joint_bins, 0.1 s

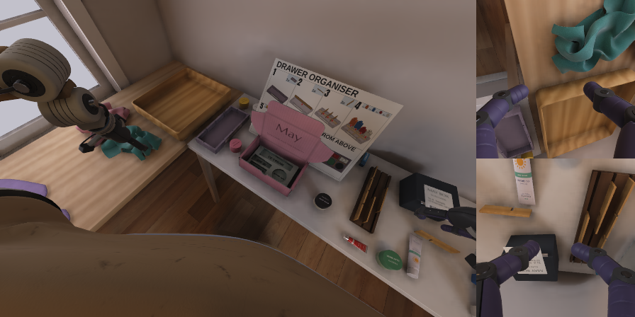R joints 91 75 -98 136 -84 -25 78, 315 -427 151, 30 -16 -94, 32 95 -6, 33, tips 0 -25 146, 0 25 146. L joints 94 76 -99 136 -84 -28 37, 328 443 160, 36 19 -91, 31 90 31, 59, tips 0 38 146, 0 -37 147. Torso joints 552. Base. Head 16 58. Camera 85 22 606, 51 15 -85, 28 -96 0

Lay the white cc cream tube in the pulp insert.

128 128 128 128 128 128 128 68 128 128 128 128 128 128 128 128 128 128 128 128 128 120 128 128 128 128 128 128 128 140 142 128 128 128
